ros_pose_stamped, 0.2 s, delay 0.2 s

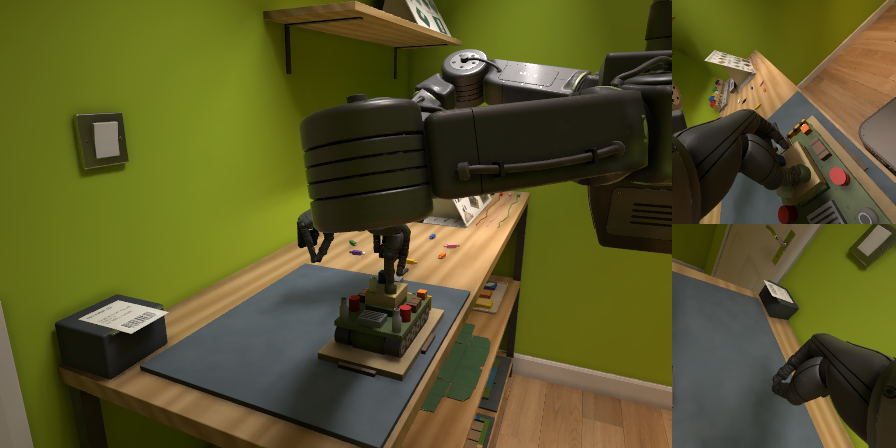R 573 26 109, 6 5 -100, 78 62 8, 0, tips 12 31 104, 16 40 104, 5 37 58, -8 34 51, -18 34 46. L 391 73 122, 1 1 -100, 0 100 1, 17, tips 12 -19 104, 13 -60 106, 5 -36 62, -8 -34 56, -18 -33 50. Base. Camera 142 760 411, 44 -85 -27, -89 -46 -2
right_pose: {position: {x: 0.5727, y: 0.0261, z: 0.1091}, orientation: {x: 0.434, y: 0.900, z: 0.038, w: 0.018}}
right_gripper: {position: 0.0000}
right_thumb: {thumb_x: 0.0117, thumb_y: 0.0310, thumb_z: 0.1035}
right_index: {index_x: 0.0160, index_y: 0.0395, index_z: 0.1044}
right_middle: {middle_x: 0.0054, middle_y: 0.0366, middle_z: 0.0575}
right_ring: {ring_x: -0.0080, ring_y: 0.0344, ring_z: 0.0510}
right_little: {little_x: -0.0183, little_y: 0.0340, little_z: 0.0462}
left_pose: {position: {x: 0.3908, y: 0.0730, z: 0.1221}, orientation: {x: 0.000, y: 1.000, z: 0.007, w: 0.003}}
left_gripper: {position: 0.0166}
left_thumb: {thumb_x: 0.0125, thumb_y: -0.0189, thumb_z: 0.1038}
left_index: {index_x: 0.0127, index_y: -0.0596, index_z: 0.1058}
left_middle: {middle_x: 0.0051, middle_y: -0.0364, middle_z: 0.0619}
left_ring: {ring_x: -0.0080, ring_y: -0.0340, ring_z: 0.0555}
left_little: {little_x: -0.0175, little_y: -0.0327, little_z: 0.0498}
base: {forward: 0.0000, left: 0.0000, turn_left: 0.000}

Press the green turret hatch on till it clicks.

right_pose: {position: {x: 0.5511, y: 0.0170, z: 0.1269}, orientation: {x: 0.440, y: 0.897, z: 0.031, w: 0.014}}
right_gripper: {position: 0.0210}
right_thumb: {thumb_x: 0.0117, thumb_y: 0.0118, thumb_z: 0.1045}
right_index: {index_x: 0.0145, index_y: 0.0660, index_z: 0.1071}
right_middle: {middle_x: 0.0054, middle_y: 0.0366, middle_z: 0.0616}
right_ring: {ring_x: -0.0080, ring_y: 0.0344, ring_z: 0.0536}
right_little: {little_x: -0.0177, little_y: 0.0329, little_z: 0.0488}
left_pose: {position: {x: 0.3931, y: 0.0778, z: 0.1295}, orientation: {x: -0.013, y: 1.000, z: -0.002, w: -0.001}}
left_gripper: {position: 0.0161}
left_thumb: {thumb_x: 0.0123, thumb_y: -0.0195, thumb_z: 0.1045}
left_index: {index_x: 0.0125, index_y: -0.0595, index_z: 0.1057}
left_middle: {middle_x: 0.0050, middle_y: -0.0369, middle_z: 0.0615}
left_ring: {ring_x: -0.0081, ring_y: -0.0341, ring_z: 0.0558}
left_little: {little_x: -0.0173, little_y: -0.0326, little_z: 0.0499}
base: {forward: 0.0001, left: 0.0000, turn_left: 0.000}
